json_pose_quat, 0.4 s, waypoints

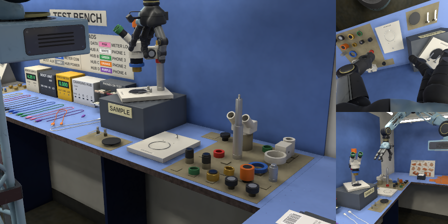R 605 233 377, 2 1 -100, 12 99 1, 94, tips 0 -60 176, 30 125 157, 0 58 178, -30 125 157. Base. Camera -255 -971 599, 58 76 -29, 79 -61 -2
{"arm": {"position": [0.605, 0.233, 0.377], "rotation": [0.009, 0.059, 0.998, 0.004], "gripper": 0.094, "thumb": [0.000, -0.060, 0.176], "index": [0.030, 0.125, 0.157], "middle": [0.000, 0.058, 0.178], "ring": [-0.030, 0.125, 0.157]}, "base": [0.000, 0.000, 0.000]}

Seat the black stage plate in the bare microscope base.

{"arm": {"rotation": [0.009, 0.059, 0.998, 0.005]}, "base": [0.000, 0.000, 0.167]}
